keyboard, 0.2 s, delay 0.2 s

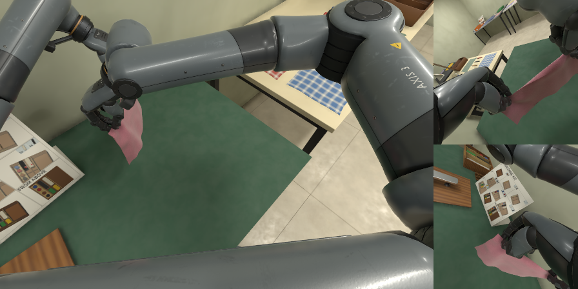R -254 411 310, 0 100 0, -100 0 -4, 0, tips 18 47 120, 25 60 124, 6 55 123, -14 43 57. L -267 414 487, 0 100 0, -100 0 -6, 0, tips 18 -42 122, 24 -56 125, 6 -52 123, -14 -42 56. Base. Head -6 58. Camera 660, 0 85 53, 100 0 0

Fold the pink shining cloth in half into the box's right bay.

B -13 0 -0.6
